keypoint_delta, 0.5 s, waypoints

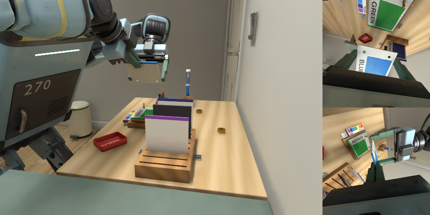R -74 94 678, 39 67 63, 15 -72 68, 2. L -51 150 742, -14 71 -69, 98 0 -20, 104. Base. Camera 320, -1 33 94, 100 2 0

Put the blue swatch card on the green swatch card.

R500500500498509492502491508 L500500500493500501507500499
